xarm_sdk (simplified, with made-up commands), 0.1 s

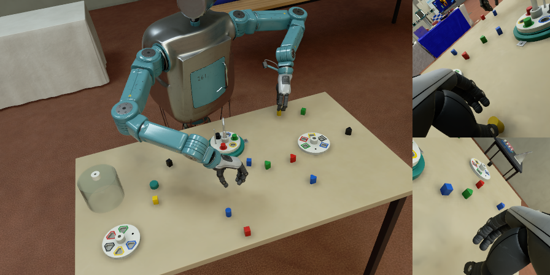R 596 -296 71, 8 -3 -100, 39 92 1, 30, tips 15 25 124, 24 69 125, 7 69 126. L 405 178 54, -8 -11 -99, -79 61 0, 30, tips 15 -25 124, 24 -70 125, 6 -70 126. Base. Camera 1203 -813 941, -63 45 -64, 65 76 -10
right.set_servo_cartesian([596.0, -295.7, 71.3, 179.6, 5.0, 157.0])
right.set_gripper_position(262)
right.move_thumb(15.2, 24.5, 124.3)
right.move_index(23.6, 69.0, 125.4)
right.move_middle(6.7, 69.2, 125.7)
left.set_servo_cartesian([405.0, 178.4, 53.9, -179.8, -8.0, -128.0])
left.set_gripper_position(264)
left.move_thumb(15.3, -24.7, 124.2)
left.move_index(23.7, -69.5, 125.3)
left.move_middle(5.9, -69.6, 125.6)
base.move(0.0, 0.0, 0.0)

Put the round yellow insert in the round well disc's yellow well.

right.set_servo_cartesian([624.2, -334.9, 61.4, 180.0, 7.0, 148.5])
right.move_thumb(15.5, 25.1, 124.6)
right.move_index(23.6, 68.9, 125.4)
right.move_middle(6.6, 69.2, 125.7)
left.set_servo_cartesian([405.2, 178.5, 53.8, -179.8, -8.0, -128.0])
left.set_gripper_position(266)
left.move_thumb(15.4, -24.5, 124.2)
left.move_index(23.7, -69.6, 125.3)
left.move_middle(5.9, -69.7, 125.6)
